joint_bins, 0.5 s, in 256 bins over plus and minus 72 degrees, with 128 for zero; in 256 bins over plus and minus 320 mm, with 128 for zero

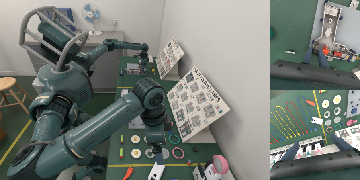R joints 138 61 -109 87 -76 102 -150, 467 -390 287, 25 -2 -97, 9 100 0, 110. L joints 109 62 -117 64 102 -86 0, 502 517 53, -1 0 -100, 0 100 0, 21. Torso joints 262. Base. Camera 366 -644 695, 5 79 -61, 100 -3 4

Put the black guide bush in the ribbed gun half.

128 128 128 128 128 128 128 255 125 129 128 129 128 131 128 37 128 128 128 128
